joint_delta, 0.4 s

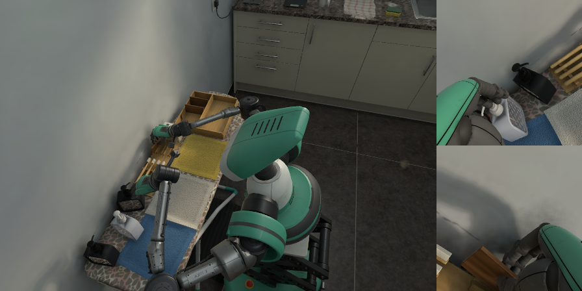R joints 77 57 -69 103 -155 52 -118, 677 -237 830, 38 -1 -92, 92 -1 38, 2, tips 16 38 124, 21 55 125, 4 54 125, -13 53 122, -27 52 109. L joints 108 51 -68 125 70 -98 69, 485 120 992, 0 0 -100, -100 0 0, 96, tips 15 12 123, 21 -106 124, 4 -106 125, -13 -107 122, -28 -104 102. Torso joints 147. Base. Camera 48 550 1903, 23 -61 -76, -95 -30 -5

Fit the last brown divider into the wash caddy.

R535517513530570550464498t501512496i499494498m499498498r500499499l500500500 B500500500
